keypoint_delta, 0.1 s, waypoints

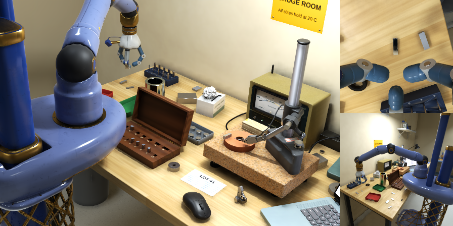R -142 842 1916, 0 100 0, 16 0 99, 19, tips 0 -18 133, 15 9 133, -15 9 132. Base. Camera 942, 2 48 87, 100 -3 0

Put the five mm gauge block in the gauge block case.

R499524500500500504498500495t500500500i500500500m501500500 B499500500
